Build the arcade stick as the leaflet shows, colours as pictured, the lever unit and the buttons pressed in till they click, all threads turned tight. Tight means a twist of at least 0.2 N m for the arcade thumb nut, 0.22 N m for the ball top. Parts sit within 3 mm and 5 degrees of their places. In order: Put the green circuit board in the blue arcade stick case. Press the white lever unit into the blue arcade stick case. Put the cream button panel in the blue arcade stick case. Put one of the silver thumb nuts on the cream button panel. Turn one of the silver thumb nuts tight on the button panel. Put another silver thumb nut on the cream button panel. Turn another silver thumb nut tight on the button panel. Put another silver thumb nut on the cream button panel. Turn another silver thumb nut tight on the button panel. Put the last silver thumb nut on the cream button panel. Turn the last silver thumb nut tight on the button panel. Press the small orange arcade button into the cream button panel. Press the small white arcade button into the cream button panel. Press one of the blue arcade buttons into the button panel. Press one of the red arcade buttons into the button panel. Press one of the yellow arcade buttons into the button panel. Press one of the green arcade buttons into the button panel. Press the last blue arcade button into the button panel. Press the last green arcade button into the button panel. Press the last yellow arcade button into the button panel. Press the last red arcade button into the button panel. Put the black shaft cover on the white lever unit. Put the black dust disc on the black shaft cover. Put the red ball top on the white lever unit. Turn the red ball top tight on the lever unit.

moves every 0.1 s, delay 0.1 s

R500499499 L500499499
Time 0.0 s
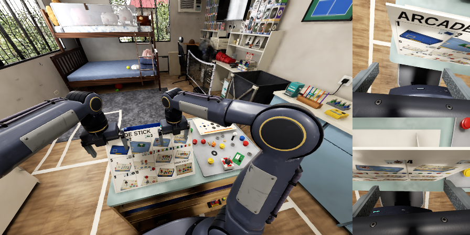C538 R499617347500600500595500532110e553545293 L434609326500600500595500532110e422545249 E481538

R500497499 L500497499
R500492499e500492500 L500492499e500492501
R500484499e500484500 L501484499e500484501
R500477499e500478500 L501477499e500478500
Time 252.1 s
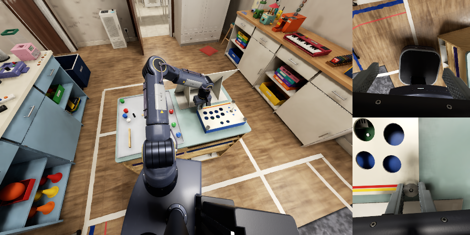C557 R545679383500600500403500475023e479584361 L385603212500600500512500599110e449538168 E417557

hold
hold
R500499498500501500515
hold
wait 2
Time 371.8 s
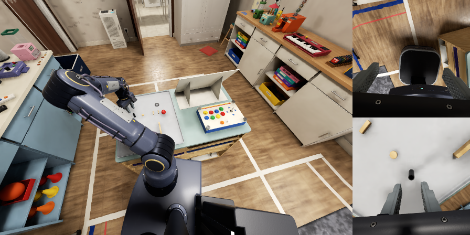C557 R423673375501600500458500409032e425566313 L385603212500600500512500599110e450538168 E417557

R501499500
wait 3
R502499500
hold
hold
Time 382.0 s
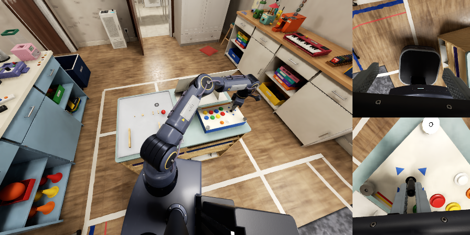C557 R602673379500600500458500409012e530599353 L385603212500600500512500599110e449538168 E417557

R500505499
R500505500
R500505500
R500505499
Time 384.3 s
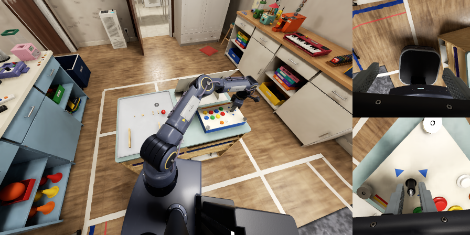C557 R602675379500600500458500409024e530600353 L385603212500600500512500599110e449538168 E417557

R494469497500500500530
R482476494
R470489490
R456497487
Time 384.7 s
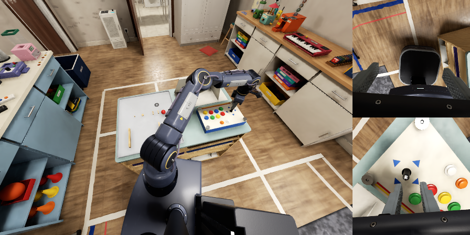C557 R597665377500600500458500409037e526592353 L385603212500600500512500599110e449538168 E417557

R448502483
R444504481
R445504481e456472498
R444504482e457473494
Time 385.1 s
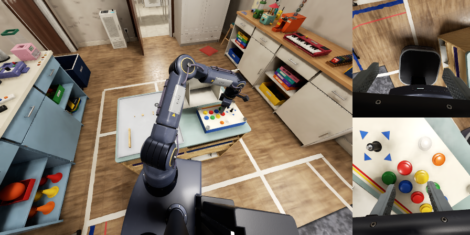C557 R576666370500600500458500409054e508579355 L385603212500600500512500599110e449538168 E417557

R443504482e460472489
R444504483e464472485
R444504484
R444505489
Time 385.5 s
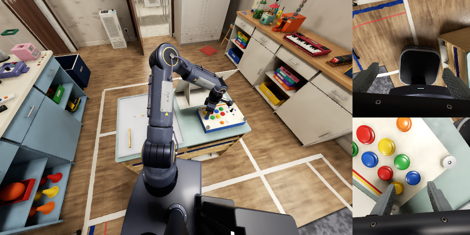C557 R553668364500600500458500409054e491567351 L385603212500600500512500599110e449538168 E417557

R442506493
R443506499
R442506505
R443506512
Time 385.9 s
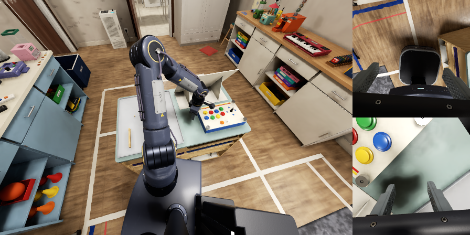C557 R529671362500600500458500409054e479557343 L385603212500600500512500599110e449538168 E417557

R445506518
R448507524
R450507528
R452507532
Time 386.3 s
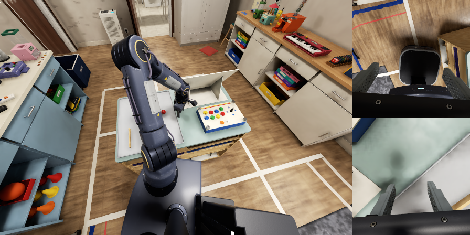C557 R507674370501600500458500409054e468555338 L385603212500600500512500599110e449538168 E417557

R454506533
R455506535
R455506536
R454507536
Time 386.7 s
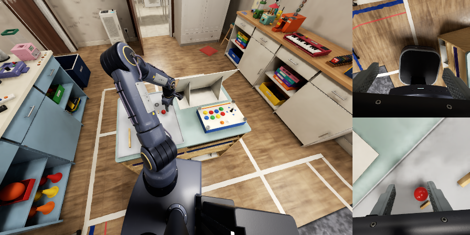C557 R487676385501600499458500409054e457561340 L385603212500600500512500599110e449538168 E417557

R455506535e473524506
R457506532501500501500
R461505530
R471504522
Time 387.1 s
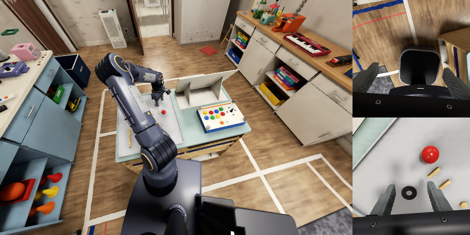C557 R469680399500600500458500409054e446571342 L385603212500600500512500599110e449538168 E417557

R482502514
R492500506
hold
hold
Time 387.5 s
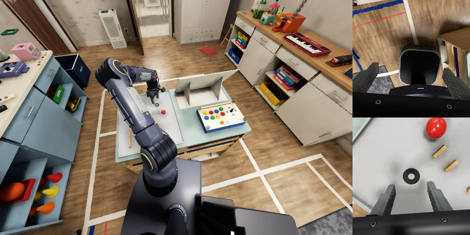C557 R462681404500600500457500409054e443576344 L385603212500600500512500599110e450538168 E417557

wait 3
R502499500
R503499500
R502499499
hold
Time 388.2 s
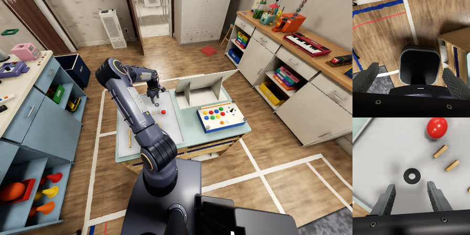C557 R462681404500600500458500409054e443576344 L385603212500600500512500599110e449538168 E417557

hold
R501504499
R501510498
R501519497
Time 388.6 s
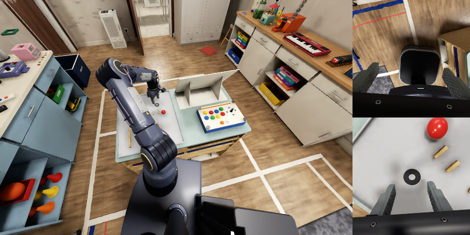C557 R462682404500600500458500409054e443576344 L385603212500600500512500599110e449538168 E417557

R501524497
R501522498
R501515499
R501507499
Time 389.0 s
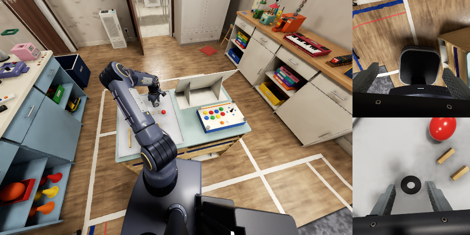C557 R463691404500600500458500409054e442581347 L385603212500600500512500599110e450538168 E417557

hold
hold
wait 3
R500500500
hold
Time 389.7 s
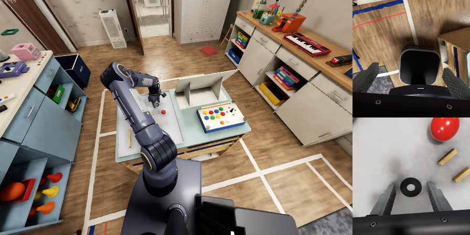C557 R463692404500600500458500409054e442583347 L385603212500600500512500599110e449538168 E417557

R501501499
R501501499
R501502499
R500502499
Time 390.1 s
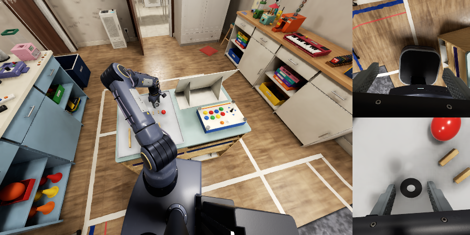C557 R463693404500600500458500409054e442583348 L385603212500600500512500599110e449538168 E417557

R500499499
hold
hold
hold
hold
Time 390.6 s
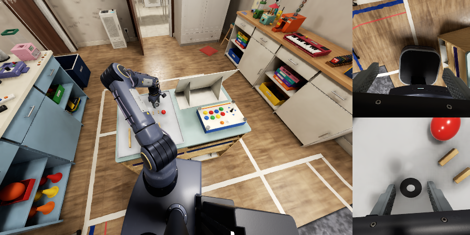C557 R462693404500600500458500409054e442583348 L385603212500600500512500599110e449538168 E417557

hold
R501499500500500500460
R501499500500500500460
R501499499500500500460
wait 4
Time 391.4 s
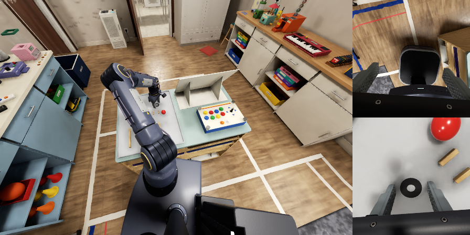C557 R463693404500600500458500409054e442583348 L385603212500600500512500599110e449538168 E417557

R500499499500500500460
R501499499500500500490
R501499500500500500490
R501499500500500500490
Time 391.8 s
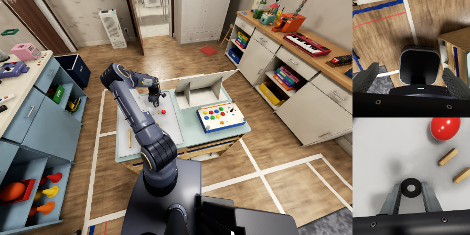C557 R462693404500600500458500409034e442583348 L385603212500600500512500599110e449538168 E417557

hold
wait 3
R501492498
R502484497
R507474494
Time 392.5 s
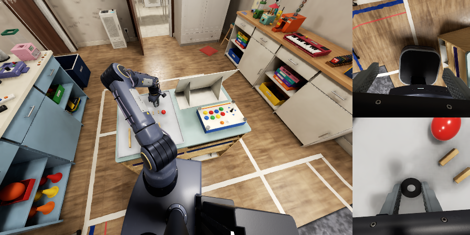C557 R463692404500600500458500409034e442583347 L385603212500600500512500599110e450538168 E417557

R515470488
R527473479
R536481472
R543486467
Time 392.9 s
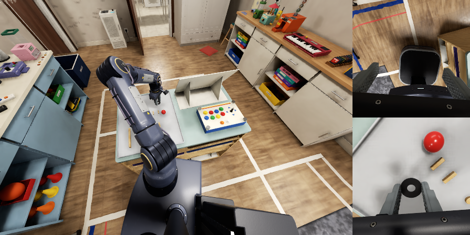C557 R468682399500600500458500409034e446573343 L385603212500600500512500599110e450538168 E417557

R545489465
R545490465
R544491465
R545490465
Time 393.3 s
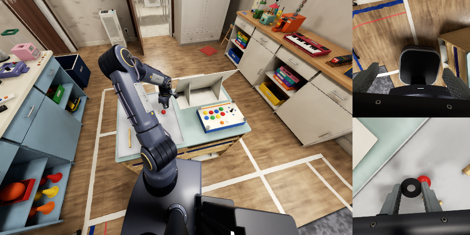C557 R486677385500600500458500409034e455562340 L385603212500600500512500599110e449538168 E417557

R545490466
R546490467
R548490469
R550490473
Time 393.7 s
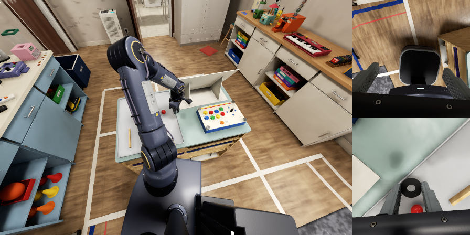C557 R504673372500600500458500409034e467555337 L385603212500600500512500599110e449538168 E417557

R551490478
R554489483
R554489490
R555490496
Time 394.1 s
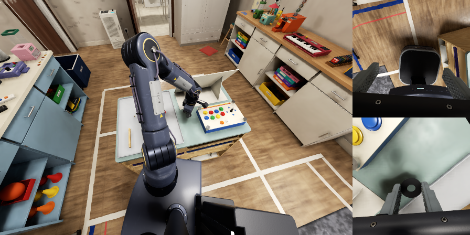C557 R525669362500600500458500409034e477554339 L385603212500600500512500599110e449538168 E417557

R557490500
R555490506
R556490510
R553490513
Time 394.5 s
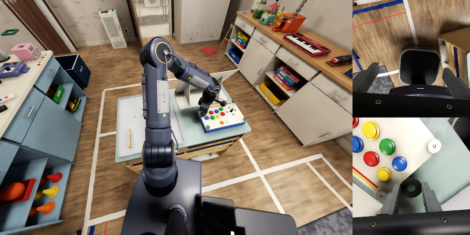C557 R549665362500600499458499409034e487561347 L385603212500600500512500599110e449538168 E417557

R554490516
R554490517
R553491516
R554490516
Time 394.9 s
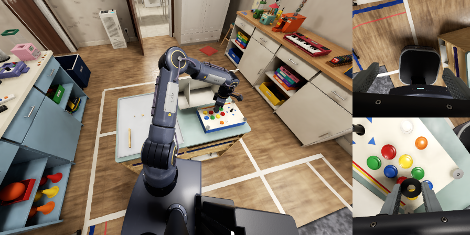C557 R570661369500600499458499409034e501572353 L385603212500600500512500599110e449538168 E417557

R552490516
R550490515
R545492513
R534494510
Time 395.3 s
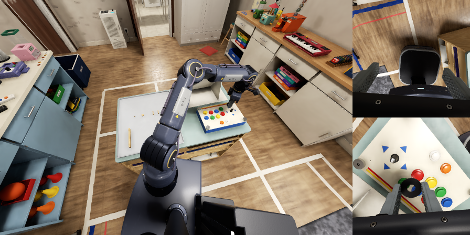C557 R592657375500600499458499409034e519584353 L385603212500600500512500599110e449538168 E417557

R521496507
R509497504
hold
hold
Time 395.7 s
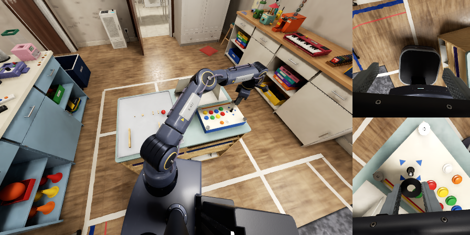C557 R602656379500600499458499409034e530591350 L385603212500600500512500599110e449538168 E417557

hold
hold
hold
R499499499
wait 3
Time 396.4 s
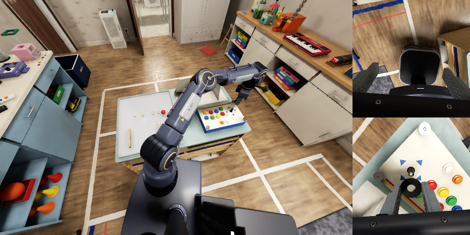C557 R602655379500600500458500409034e530590350 L385603212500600500512500599110e449538168 E417557

R500505499
R500512499
R499521499501500500500e498511506
R500527499
R500527499
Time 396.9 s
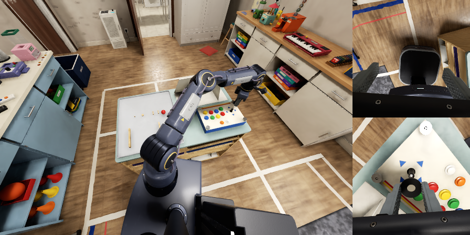C557 R602660379500600500458500409034e529593351 L385603212500600500512500599110e449538168 E417557

R500522499
R500515499
R500512499
R500507499
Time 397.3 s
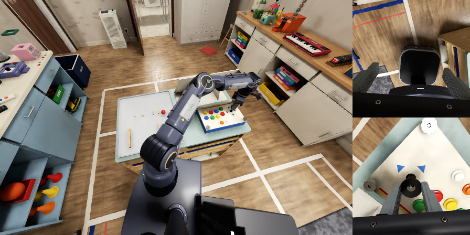C557 R602670379500600500458500409034e530597353 L385603212500600500512500599110e449538168 E417557

hold
hold
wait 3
R500500500
R500502500
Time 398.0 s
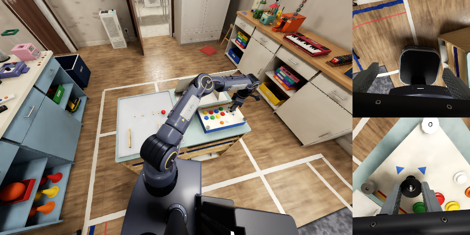C557 R602672379500600500458500409034e530598353 L385603212500600500512500599110e449538168 E417557

R500504499
R500505499
R500499499
hold
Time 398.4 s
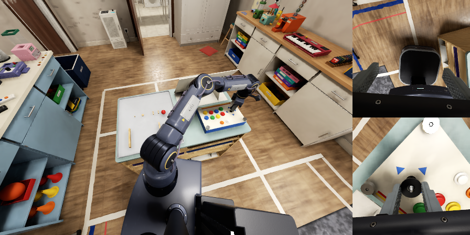C557 R602673379500600500458500409034e530599353 L385603212500600500512500599110e449538168 E417557

hold
hold
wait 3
R499498499
R499499499
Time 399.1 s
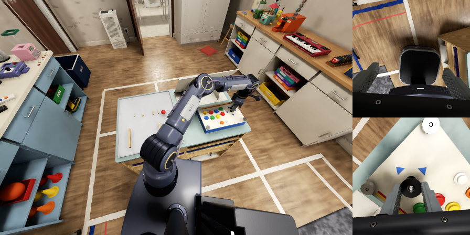C557 R602673379500600500458500409034e530598353 L385603212500600500512500599110e449538168 E417557

R499501500
R500504499
R500505499
R500505499
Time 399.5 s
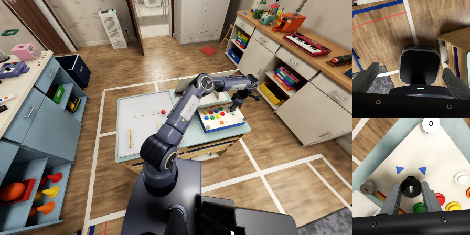C557 R602673379500600500458500409034e530599353 L385603212500600500512500599110e449538168 E417557

R500504500
R500504500
R500504499
R500505499
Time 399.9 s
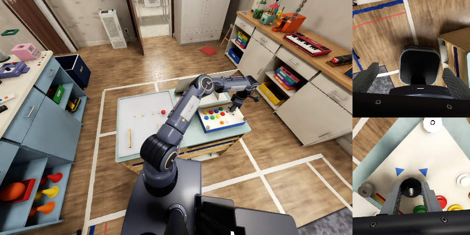C557 R602676379500600500458500409034e530600353 L385603212500600500512500599110e449538168 E417557

R499505499
R500505499
R500504499
R500504499
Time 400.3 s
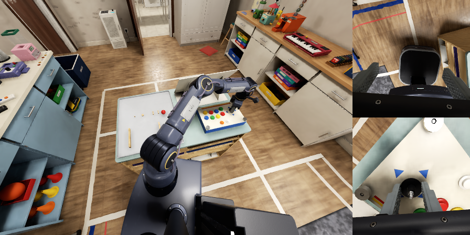C557 R602678379500600500458500409034e530601353 L385603212500600500512500599110e449538168 E417557

R500504499
R500504499
R500504499
R500503499
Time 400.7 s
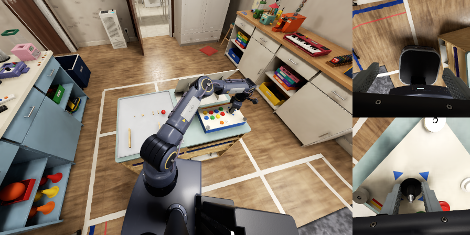C557 R602680379500600500458500409034e531602353 L385603212500600500512500599110e449538168 E417557

hold
R500499499
hold
hold
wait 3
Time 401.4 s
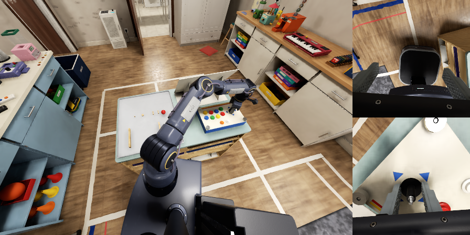C557 R602681379500600500458500409034e531602353 L385603212500600500512500599110e449538168 E417557

R499499500500500500513
hold
hold
hold
hold
